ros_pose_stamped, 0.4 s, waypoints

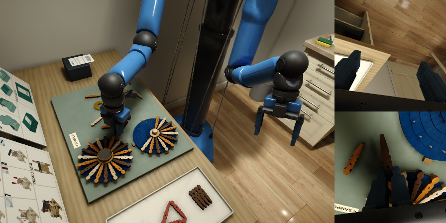R 568 -10 65, 0 0 -100, -17 98 -1, 11. L 325 461 201, 29 29 -91, -4 96 29, 94. Base. Camera 873 402 693, -59 -38 -72, -61 79 8
right_pose: {position: {x: 0.5677, y: -0.0103, z: 0.0650}, orientation: {x: -0.088, y: 0.996, z: -0.003, w: 0.002}}
right_gripper: {position: 0.0112}
left_pose: {position: {x: 0.3253, y: 0.4606, z: 0.2009}, orientation: {x: 0.001, y: 0.978, z: 0.147, w: 0.146}}
left_gripper: {position: 0.0940}
base: {forward: 0.0000, left: 0.0000, turn_left: 0.000}

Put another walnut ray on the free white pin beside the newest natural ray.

right_pose: {position: {x: 0.5554, y: 0.0646, z: 0.0631}, orientation: {x: 0.063, y: 0.998, z: 0.000, w: 0.003}}
right_gripper: {position: 0.0002}
base: {forward: -0.0001, left: -0.0001, turn_left: 0.000}
